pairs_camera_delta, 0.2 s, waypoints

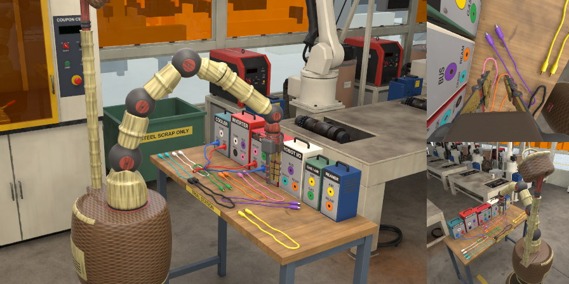R 244 150 2139, 1 95 32, -66 25 -71, 31. Base. Camera 958, 1 -94 -34

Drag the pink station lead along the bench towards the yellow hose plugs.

position x=+0 y=+0 z=+0 rotation rx=+0.0 ry=+0.2 rz=+0.1 | base forward=+0 left=+0 turn_left=+0.0
